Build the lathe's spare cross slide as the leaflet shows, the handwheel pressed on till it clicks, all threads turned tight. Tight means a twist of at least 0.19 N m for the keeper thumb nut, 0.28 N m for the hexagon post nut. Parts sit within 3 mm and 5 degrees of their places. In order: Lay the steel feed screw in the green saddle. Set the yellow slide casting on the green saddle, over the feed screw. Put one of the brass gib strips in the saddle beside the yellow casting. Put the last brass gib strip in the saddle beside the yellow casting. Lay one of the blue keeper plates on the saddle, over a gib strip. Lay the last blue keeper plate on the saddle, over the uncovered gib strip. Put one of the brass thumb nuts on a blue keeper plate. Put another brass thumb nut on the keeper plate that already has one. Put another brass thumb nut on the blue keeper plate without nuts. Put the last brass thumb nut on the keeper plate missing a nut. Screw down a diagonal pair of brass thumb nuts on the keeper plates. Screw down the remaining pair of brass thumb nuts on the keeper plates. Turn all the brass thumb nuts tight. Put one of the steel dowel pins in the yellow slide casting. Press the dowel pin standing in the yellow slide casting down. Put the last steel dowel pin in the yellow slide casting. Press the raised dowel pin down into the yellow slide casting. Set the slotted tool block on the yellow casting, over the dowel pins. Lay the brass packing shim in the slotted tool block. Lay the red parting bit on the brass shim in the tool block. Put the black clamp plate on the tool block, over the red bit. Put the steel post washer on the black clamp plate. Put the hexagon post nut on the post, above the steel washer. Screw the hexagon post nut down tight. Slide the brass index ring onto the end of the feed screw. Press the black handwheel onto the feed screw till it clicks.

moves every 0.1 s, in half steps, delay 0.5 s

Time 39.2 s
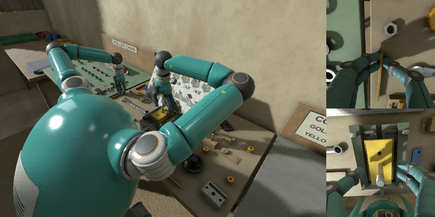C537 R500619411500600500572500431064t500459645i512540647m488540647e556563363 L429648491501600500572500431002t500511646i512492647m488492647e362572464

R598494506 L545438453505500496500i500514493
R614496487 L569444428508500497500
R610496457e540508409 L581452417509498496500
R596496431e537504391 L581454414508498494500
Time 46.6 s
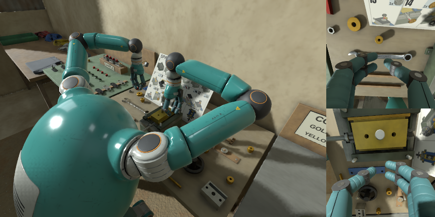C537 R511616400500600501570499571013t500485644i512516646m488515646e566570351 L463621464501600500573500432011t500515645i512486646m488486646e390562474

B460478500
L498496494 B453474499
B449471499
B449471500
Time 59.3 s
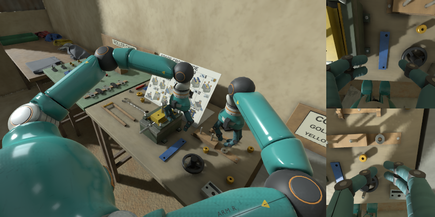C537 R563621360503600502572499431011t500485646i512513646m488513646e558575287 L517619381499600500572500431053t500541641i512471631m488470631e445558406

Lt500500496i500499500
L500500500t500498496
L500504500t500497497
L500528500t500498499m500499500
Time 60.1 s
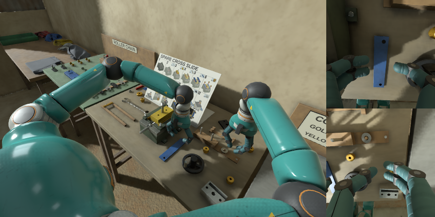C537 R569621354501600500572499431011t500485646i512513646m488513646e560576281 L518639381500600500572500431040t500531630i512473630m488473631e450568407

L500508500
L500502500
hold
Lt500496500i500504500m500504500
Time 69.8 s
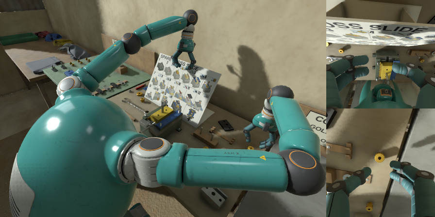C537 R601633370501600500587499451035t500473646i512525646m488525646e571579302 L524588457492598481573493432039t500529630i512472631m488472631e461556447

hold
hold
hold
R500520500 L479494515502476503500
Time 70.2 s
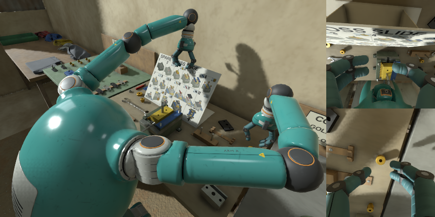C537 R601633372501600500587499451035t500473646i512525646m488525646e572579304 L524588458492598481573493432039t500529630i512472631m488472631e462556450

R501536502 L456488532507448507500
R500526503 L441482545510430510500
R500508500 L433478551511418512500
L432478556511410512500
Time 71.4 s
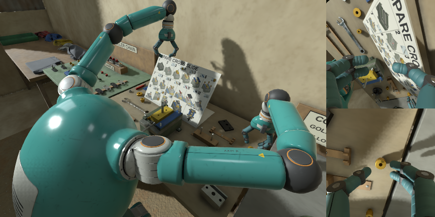C537 R602638373501600500587499451035t500473646i512525646m488525646e572581304 L501581478495599487596509528039t500529630i512472631m488472631e438549463

L466502579510408503500
L472502577510414503500
L476506576507418503500
L481530576506420501500
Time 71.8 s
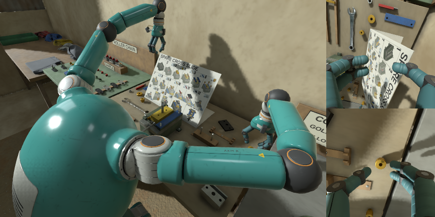C537 R602638373501600500587499451035t500473646i512525646m488525646e572581304 L489581496497600491547509588039t500529630i512472631m488472631e431547465

L484558573507424500500
L489568553506448501500
R498500501 L494564526503476500500
L498560511502490499500
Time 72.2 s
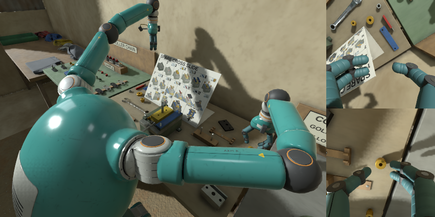C537 R601638373501600500587499451035t500473646i512525646m488525646e572581304 L481581513499600495481504598039t500529630i512472631m488472631e432550466

L499564506502492499500
L500586507500494500500
L499610508500494500500e464528521
L499620508500492497500
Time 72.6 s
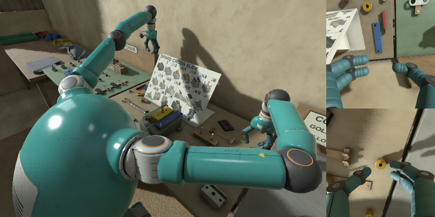C537 R602638373501600500587499451035t500473646i512525646m488525646e572581304 L478592525500600498439501580039t500529630i512472631m488472631e440558468

L499620506500492497500
L501618504500492500500
L507608500500492500500
L519574486
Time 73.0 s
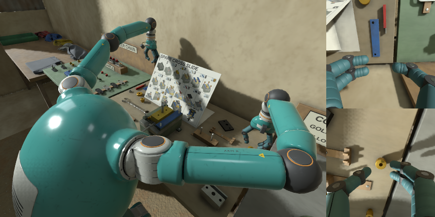C537 R601638373501600500587499451035t500473646i512525646m488525646e572581304 L478611528499600499434500575039t500529630i512472631m488472631e430562473

L530534473
L521510478
L509502491
hold
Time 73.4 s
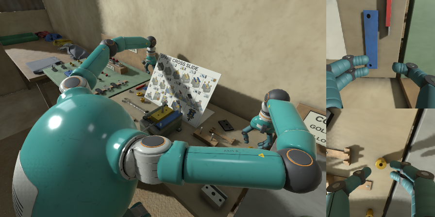C537 R601638373501600500587499451035t500473646i512525646m488525646e572581304 L478637529500600499429501570039t500529630i512472631m488472631e425571477

hold
hold
hold
hold
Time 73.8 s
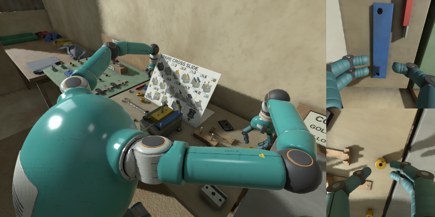C537 R602638373501600500587499451035t500473646i512525646m488525646e572581304 L483644525500600499428501569039t500529630i512472631m488472631e427574478

R500500497
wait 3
L498518501500498500500
L498536501
L500540500
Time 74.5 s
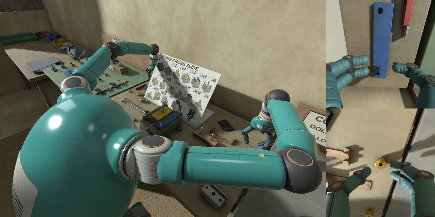C537 R602638372501600500587499451035t500473646i512525646m488525646e572581304 L483644525500600499428501569039t500529630i512472631m488472631e427574478

L501532502
L500518500
hold
hold
Lt500495500i500505500m500505500
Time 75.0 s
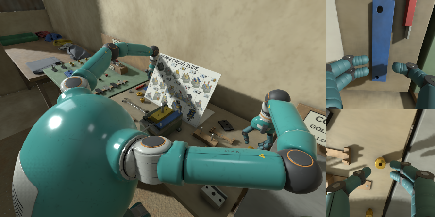C537 R601638372501600500587499451035t500473646i512525646m488525646e572581304 L483648525500600499427501569039t500529630i512472631m488472631e427576478

L500504500
Li500505500m500505500
Li500505500m500502500
Lt500503500i500502500m500499500
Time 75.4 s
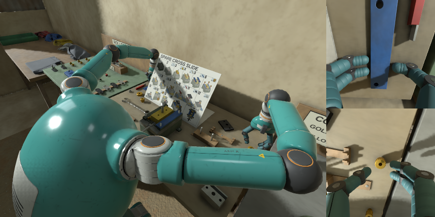C537 R601638372501600500587499451035t500473646i512525646m488525646e572581304 L483652525500600499427501569039t500529630i512472630m488473630e427578478

Lt500496497i500505498m500505498
Lt500489494i500510496m500511496
Lt500483491i500514494m500515494
Lm500513494
Lt500482491i500514494m500515494
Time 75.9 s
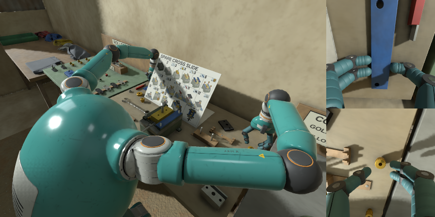C537 R601638372501600500587499451035t500473646i512525646m488525646e572581304 L483652525500600499427501569030t500524630i512477630m488477630e427578478

Li500515494
Lt500482491
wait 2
L500498500
L500496500
L500490500
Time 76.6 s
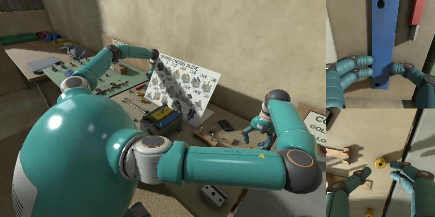C537 R601638372501600500587499451035t500473646i512525646m488525646e572581304 L483652525500600499427501569026t500523629i512480630m488480630e427578478

L500480500
L498466501
L494450505
L475430503502510499500t500481488
L458412496500522500500
L458400476500532500500
L468392456500538500500
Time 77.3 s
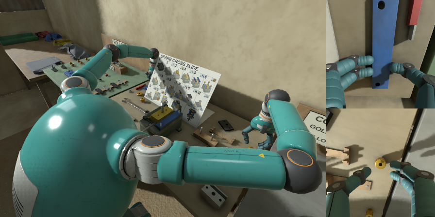C537 R602638373501600500587499451035t500473646i512525646m488525646e572581304 L483651525500600499427501569026t500524630i512480630m488480630e427577478

L474392447500540500500
L475390444500540500500
L476392446501540502500e462456481
L477394440501546502500e469458481
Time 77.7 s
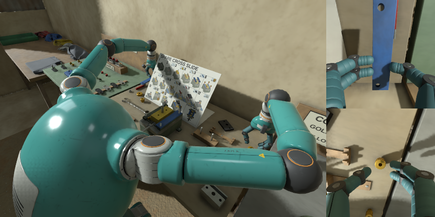C537 R602638373501600500587499451035t500473646i512525646m488525646e572581304 L479639525501600500431501573026t500524630i512480631m488480630e420570478

L477420423498558501500e458472483
L474450406498570501500e446486487
L474482393501582502500e444498491
L480506384501590502500e451506494
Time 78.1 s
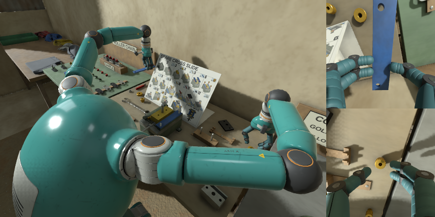C537 R602638372501600500587499451035t500473646i512525646m488525646e572581304 L472615516502600501455500589026t500524630i512480631m488480630e407559475

L489514379501592502500e466504495
L498514378501594502500e482500496
L508514378501594502500e502492496
L516516379501594502500e520486498
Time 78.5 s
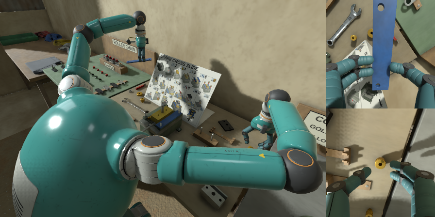C537 R602638372501600500587499451035t500473646i512525646m488525646e572581304 L466595498502600501501499600026t500524630i512480630m488480630e397553471

L526516380501594502500e540480498
L535516381502592503500e562476497
L544514384504590502500e580474494
R500500500 L552514388504590502500e595472488
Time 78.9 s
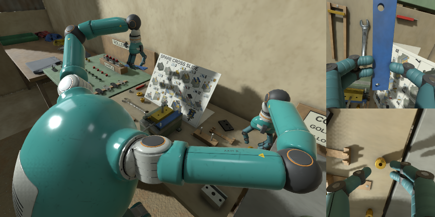C537 R601638373501600500587499451035t500473646i512525646m488525646e572581304 L463597472503600503565496576026t500524630i512480630m488480630e389553469

L559516391502588503500e610474482
L561522394502582503500e616482476
L555544416501566502500e604502479
L543568440500548500500e587520487
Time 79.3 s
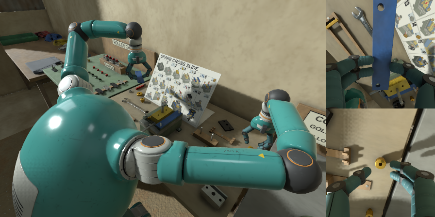C537 R601638373501600500587499451035t500473646i512525646m488525646e572581304 L469600446503600504599496514026t500524630i512480630m488480630e398549469

L524578468500526500500e556526499
L509574491e531524505
L500546500e512516506
hold
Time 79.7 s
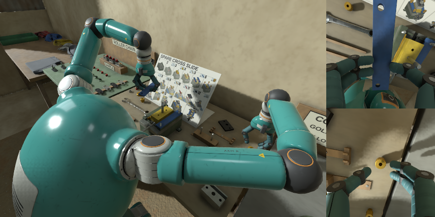C537 R602638373501600500587499451035t500473646i512525646m488525646e572581304 L481604422504600506586499450026t500524630i512480630m488480630e421544465

hold
hold
L501500502499500498500
L500502503498500494500
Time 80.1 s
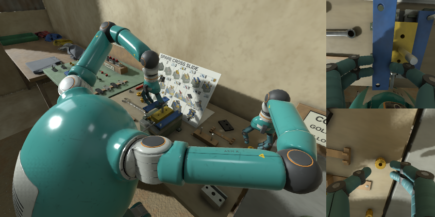C537 R601638373501600500587499451035t500473646i512525646m488525646e572581304 L487620414504600505572501431026t500524630i512480630m488480630e435548464

L497506502497502490500
L497508502497502490500
L497508502499500491500
L498508501499500496500
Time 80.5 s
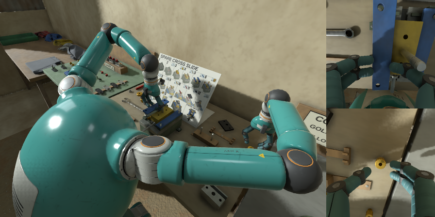C537 R601638372501600500587499451035t500473646i512525646m488525646e572581304 L487622414505600505572500431026t500524630i512480630m488480630e435549464

L500508500
L500510500
L500498500
hold
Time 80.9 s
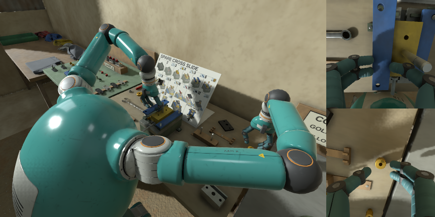C537 R601638373501600500587499451035t500473646i512525646m488525646e572581304 L487623415511599503572494430026t500524630i512480630m488480630e432550466

hold
hold
hold
hold
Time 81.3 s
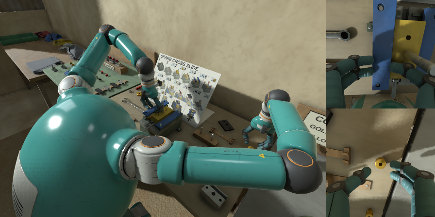C537 R601638372501600500587499451035t500473646i512525646m488525646e572581304 L487625415512599503571493430026t500524630i512480630m488480630e432551467

L500494500t500481487m500513494
L501488502
hold
L500496500
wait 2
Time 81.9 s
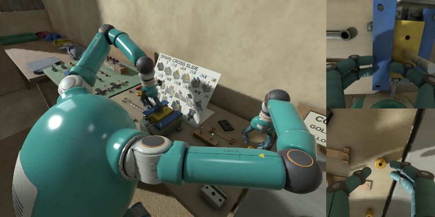C537 R601638373501600500587499451035t500473646i512525646m488525646e572581304 L487624415512599503571493430026t500524630i512480631m488480630e431551467

L499500498
L499504498
L499506498
L499508498
L499510498
L500510500
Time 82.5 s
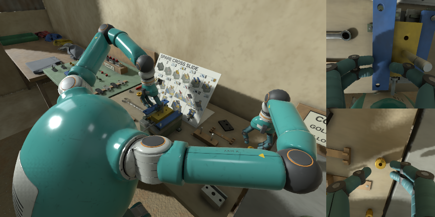C537 R601638373501600500587499451035t500473646i512525646m488525646e572581304 L487623415512599503571493430026t500523630i512480631m488480630e431551467

L500506500
hold
hold
L500500500t500485491i500511495m500510496
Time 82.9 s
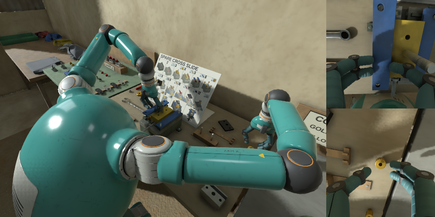C537 R601638373501600500587499451035t500473646i512525646m488525646e572581304 L487624415512599503571493430026t500523630i512480631m488480630e431551467

Lt500494497i500504499m500504499
Lt500501500i500499500m500499500
Lt500503500i500498500m500498500
Lt500505500i500495500m500495500
Lt500505500i500494500m500494500
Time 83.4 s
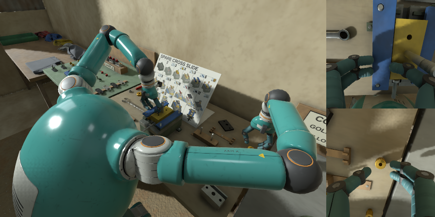C537 R601638373501600500587499451035t500473646i512525646m488525646e572581304 L487626415512599503571493430026t500523630i512480631m488480630e432552467

Lt500502500
hold
hold
hold
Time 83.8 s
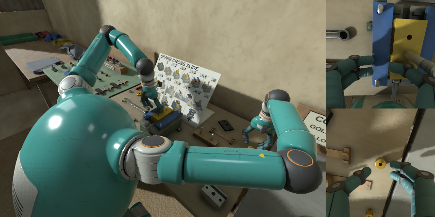C537 R601638373501600500587499451035t500473646i512525646m488525646e572581304 L487626415513599503571493430026t500524630i512480631m488480630e432552468

hold
hold
R498520501 L500482500
R500538503 L500464500
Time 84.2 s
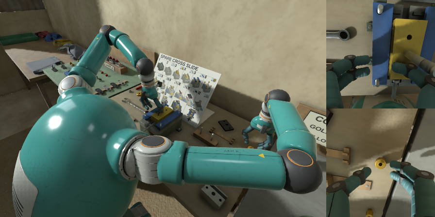C537 R601638373501600500587499451035t500473646i512525646m488525646e572581304 L487626415513599503571493430036t500528630i512475631m488474630e432552467

R500540503 L500458500
R500532500 L500464500
R500518500 L500480500
R500506500 L500494500
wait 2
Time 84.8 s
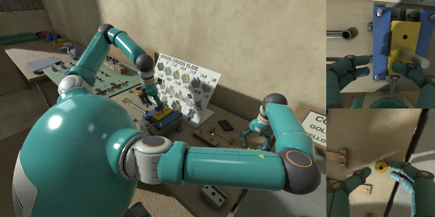C537 R601642373501600500587499451035t500473646i512525646m488525646e572582304 L487622415513599503571493430036t500528630i512474631m488474630e431551467

Rt500504500i500496500m500496500
Rt500505500i500495500m500495500
Rt500505500
Rt500505500i500495500m500495500
Rt500505500i500495500m500495500
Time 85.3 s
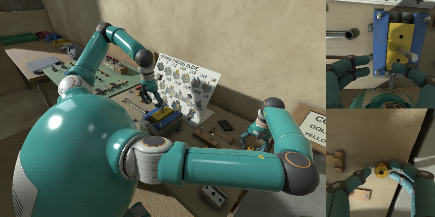C537 R601647373501600500587499451035t500473646i512525646m488525646e572584304 L487617415513599503571493430036t500528630i512474631m488474630e429549467

Rt500505500i500495500m500495500
Rt500505500i500495500m500495500
Rt500500499i500495500m500499500
Rt500504498i500498499m500497499
Rt500511496i500494497m500493497
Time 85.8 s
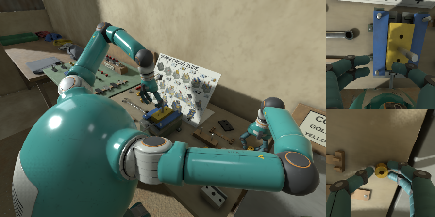C537 R601647373501600500587499451024t500479646i512520646m488520646e572584304 L487617415513599503571493430036t500528630i512474631m488474630e429549467

Rt500517494i500490496m500489496
Rt500516493i500489495m500488495
R498496501500498500500i500488495m500487495 L500494500
R487474507500488500500 L500470500e488484494
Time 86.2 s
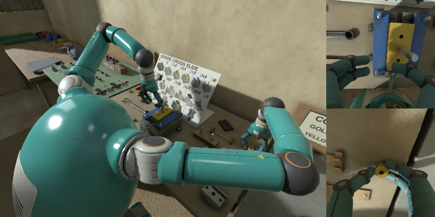C537 R601647373501600500587499451018t500482646i512516647m488517647e572584304 L487617415513599503571493430036t500528630i512474631m488474630e429549466

R471452514500474500500t500515494 L497448507500492500500e477476492
R444446525500450500500i500488496 L487456537496464501500e454486504
R420452540500426500500 L476482569492436503500
R409454548500416500500 L471508590491420504500
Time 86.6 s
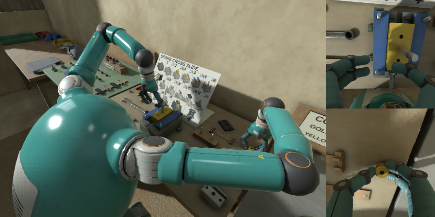C537 R601647373501600500587499451015t500484645i512516646m488516646e572584304 L487617415513599503571493430036t500528630i512474631m488474630e429549467

R408458547498414501500 L471522593491416504500
R410460546498414501500e504488544 L471528590492416503500e436522517
R408460547500414500500e504486549 L471528590495414504500e439520512
R410466546501416502500e503492555 L470526591496416505500e448522510
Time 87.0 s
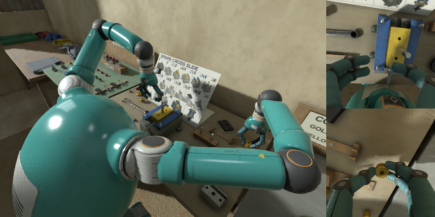C537 R595639376501600500596499471015t500484645i512516646m488516646e572581305 L485609418512599503579492439036t500528630i512474631m488474630e424546466

R409470548500414503500e501496563 L470526591495414506500e450522509
R411472547498416501500e498492568 L471526590496416505500
R410474546500416500500 L472528587498418504500
R408472547500414500500 L475522575501428504500
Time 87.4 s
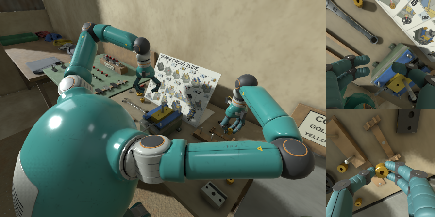C537 R577630385501600500596499528015t500484645i512516646m488516646e573579313 L479612435508600502599492491036t500528630i512474631m488474630e408551471

R411472547498414501500 L479518557501446504500
R411474547501414502500 L489510533501470502500
R414480545501418502500 L497502510500490500500
R425498537500432500500e475496568
